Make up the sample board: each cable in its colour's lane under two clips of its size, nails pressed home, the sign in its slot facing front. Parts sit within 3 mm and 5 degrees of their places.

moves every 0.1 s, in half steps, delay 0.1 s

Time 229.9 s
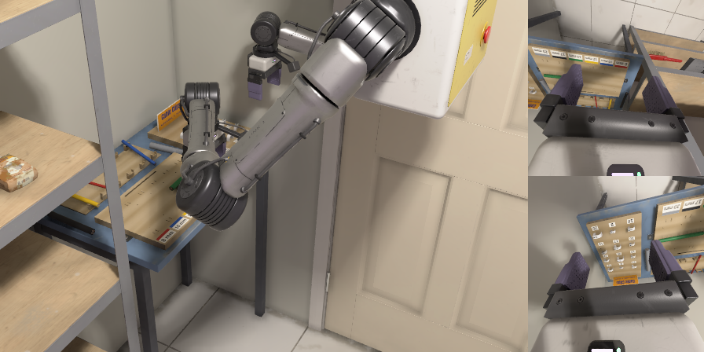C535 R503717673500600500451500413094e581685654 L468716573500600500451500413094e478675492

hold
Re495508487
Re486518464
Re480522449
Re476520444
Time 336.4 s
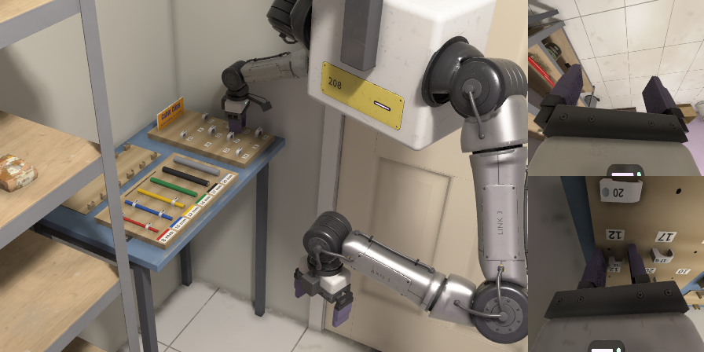C535 R483768707499600500472500404034e543686665 L531743492500600500566500425094e604706455

hold
hold
hold
hold
R498496501
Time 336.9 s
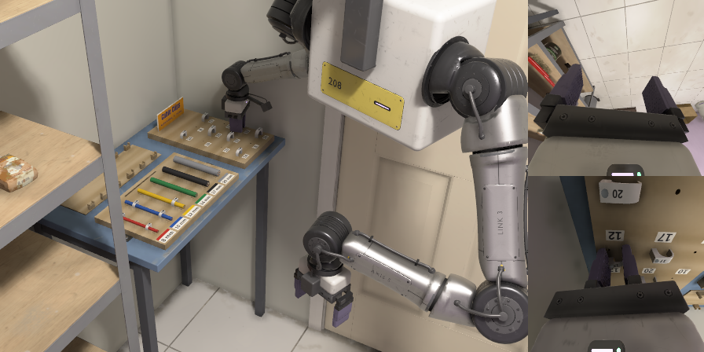C535 R483768707499600500472500404021e543686665 L532743492500600500566500425094e604706455

R498492501
R498488501
R498484501
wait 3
R498488501
R498494501502498499515
R498496501
hold
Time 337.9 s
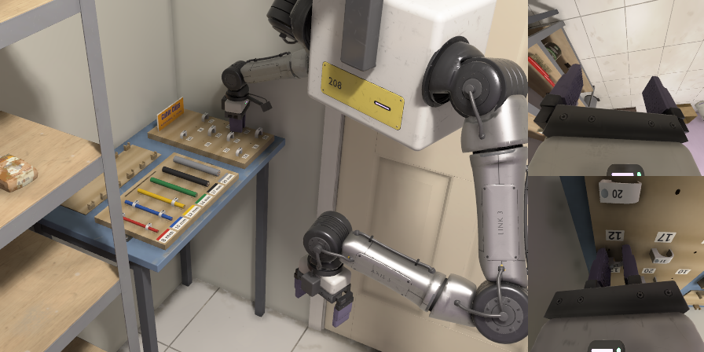C535 R483768707500600500472500404021e543686665 L532743492500600500566500425094e604706455

R498486501
R498476501500500500500
R493478509500508500500e499498503
R485486514500518500500e485504502
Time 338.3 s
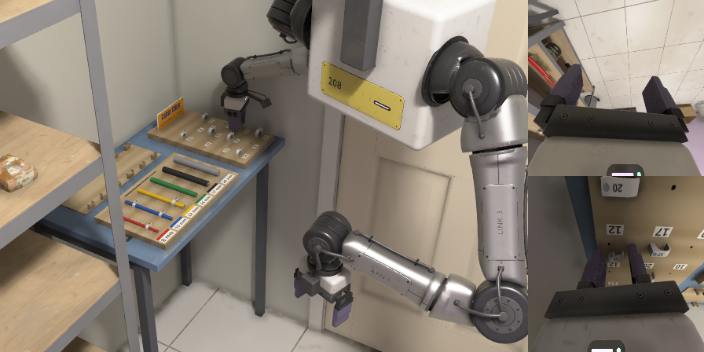C535 R482765707500600500472500404036e544685665 L531743492500600500566500425094e604706455

R476492519500524500500e473506505
R473496521500526500500e466506506
R479498519500522500500e470506504
R487500513500514500500
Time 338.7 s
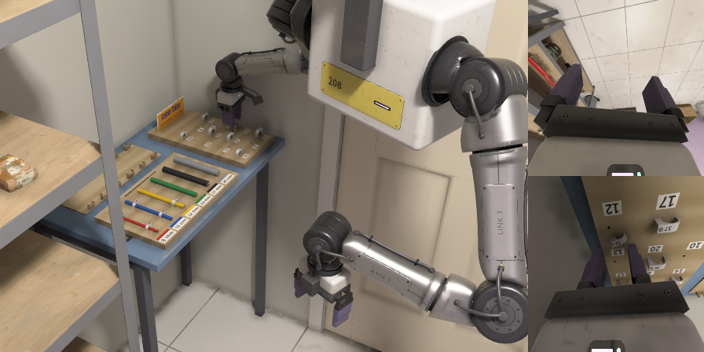C535 R477763712500600500456500410036e539686666 L531743492500600500566500425094e604705455

R493500504
hold
hold
R501500502500500500464
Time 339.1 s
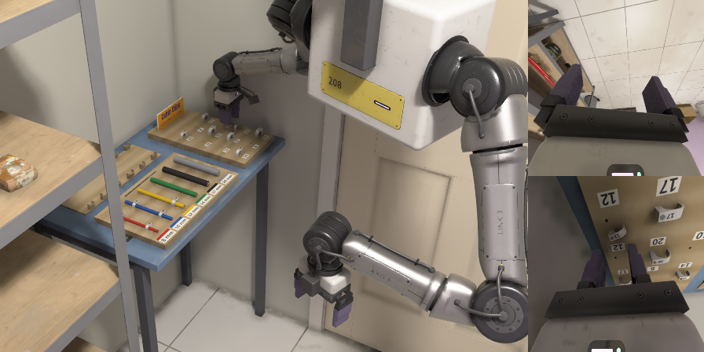C535 R476763712500600500452500412036e536686666 L531744492500600500566500425094e604705455

hold
R500500500
hold
hold
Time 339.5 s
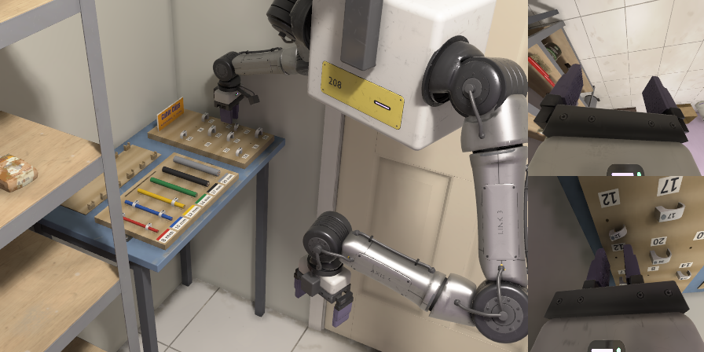C535 R476763713500600500452500412020e536686666 L531743492500600500566500425094e604705455

hold
hold
hold
hold
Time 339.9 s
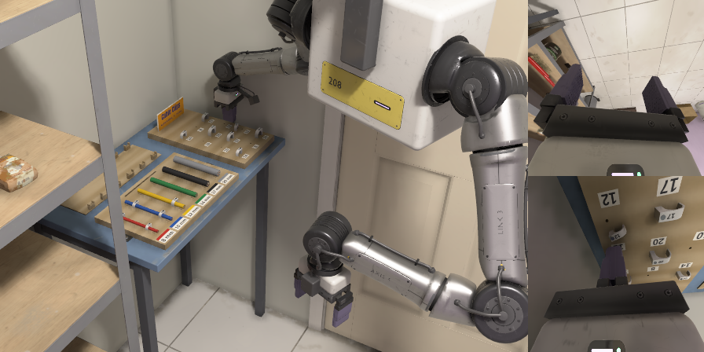C535 R476763713500600500452500412000e536686666 L531743492500600500566500425094e604705455

R500506500
R500512500
R500516500
R500516500
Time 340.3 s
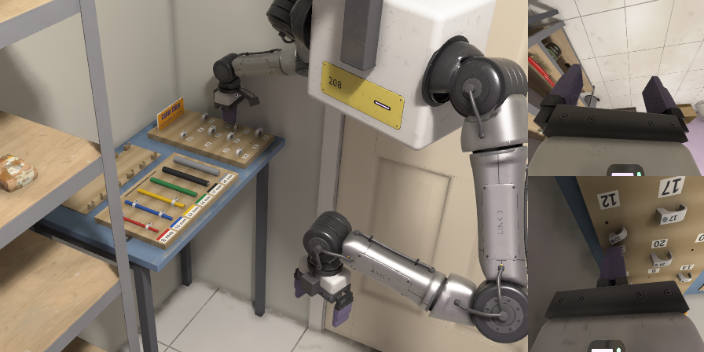C535 R476765713500600500452500412000e536687666 L531743492500600500566500425094e604705455

hold
hold
R500500500
hold
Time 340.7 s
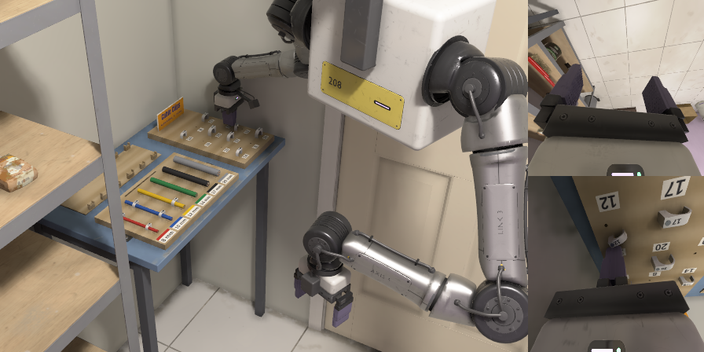C535 R476767713500600500452500412000e535688666 L531743492500600500566500425094e604705455

hold
R502500499
R503500498
R505500497
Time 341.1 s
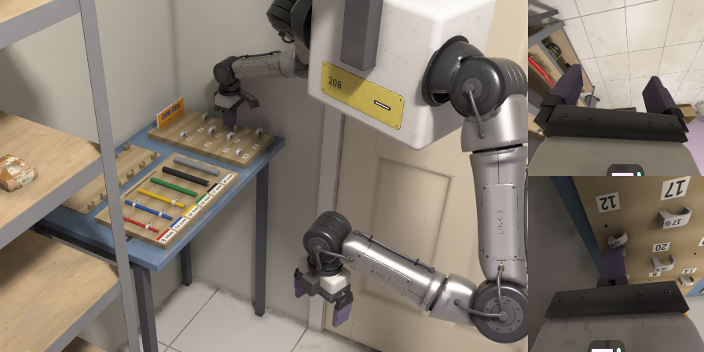C535 R476767712500600500452500412000e535688666 L531743492500600500566500425094e604705455

R507500496
R509502495
R510502497
hold
